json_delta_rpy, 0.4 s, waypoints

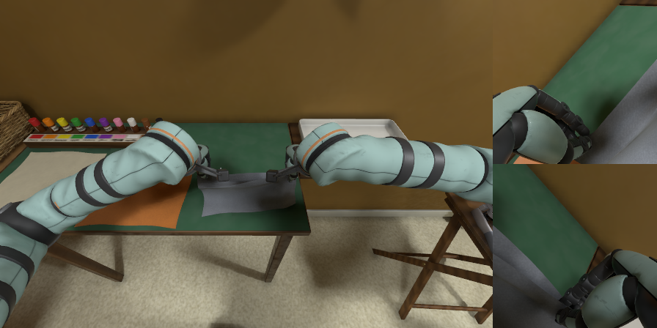R 511 -104 88, 1 0 -100, 100 0 1, 0, tips 12 28 104, 17 38 104, 4 43 104. L 510 102 89, 1 0 -100, -100 0 -1, 0, tips 14 -36 103, 18 -48 105, 4 -45 104. Base. Head 0 34. Camera 217 0 470, 65 0 -76, 0 -100 0

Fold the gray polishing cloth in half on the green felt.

{"right": {"position": {"x": -18.2, "y": -0.7, "z": 19.1}, "rotation": {"roll": -0.1, "pitch": -0.2, "yaw": 0.0}, "thumb": {"thumb_x": 2.9, "thumb_y": 18.0, "thumb_z": -6.5}, "index": {"index_x": -1.3, "index_y": -13.1, "index_z": -6.5}, "middle": {"middle_x": 0.1, "middle_y": -3.7, "middle_z": -2.0}}, "left": {"position": {"x": -20.5, "y": 0.2, "z": 17.9}, "rotation": {"roll": 0.4, "pitch": 0.0, "yaw": 0.3}, "thumb": {"thumb_x": 0.5, "thumb_y": -14.1, "thumb_z": -6.0}, "index": {"index_x": -1.2, "index_y": 13.2, "index_z": -5.3}, "middle": {"middle_x": 0.1, "middle_y": 4.5, "middle_z": -2.2}}, "base": {"forward": -0.4, "left": -0.3, "turn_left": 0.0}}
